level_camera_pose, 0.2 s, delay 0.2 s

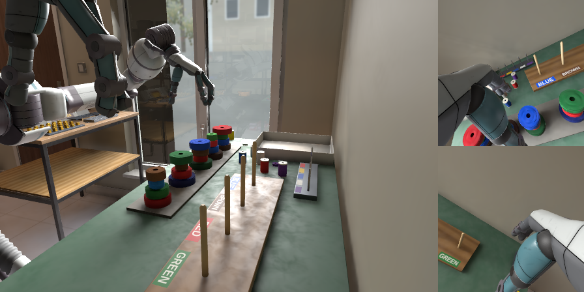R -174 33 317, 0 100 0, 94 0 -33, 119, tips 21 -14 152, 30 130 154, 6 130 155. L -109 138 1031, -2 99 -10, -97 1 24, 115, tips 22 11 153, 30 -122 156, 6 -127 155. Base. Camera 1246, 0 29 96, 100 1 0
R456508329500600500594500467119t500500500i500500500m500500500 L473535508498599490403501524115t500500500i500500500m500500500 B500500500

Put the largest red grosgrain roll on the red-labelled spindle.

R456508329500600500594500466119 L485546529499598480401502513115i500495498
